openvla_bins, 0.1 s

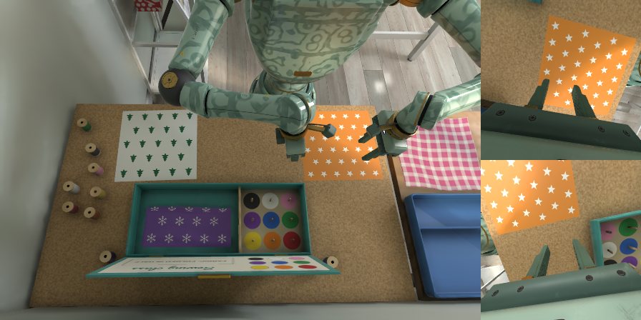R 153 -30 813, 17 37 91, 3 93 -38, 45. L 361 -33 820, -25 37 89, -2 -93 38, 45. Base. Camera 842, 3 -37 -93

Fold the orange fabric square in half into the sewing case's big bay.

136 122 135 128 129 128 104 136 122 135 128 128 128 104 128 128 128
